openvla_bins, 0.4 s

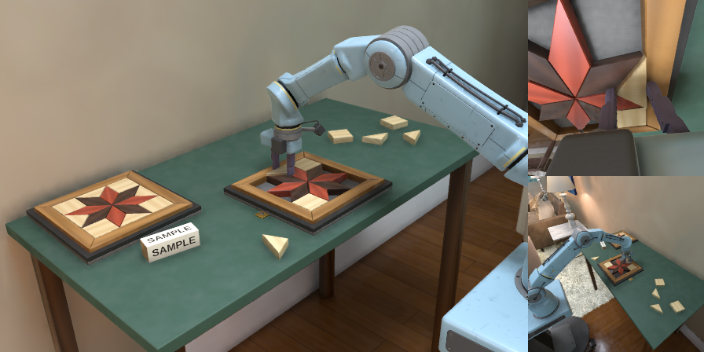R 61 -15 1436, 4 90 44, -70 -29 65, 39. Base. Camera 659, -4 -90 -44

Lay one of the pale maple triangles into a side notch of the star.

128 128 128 129 128 127 190 128 128 128
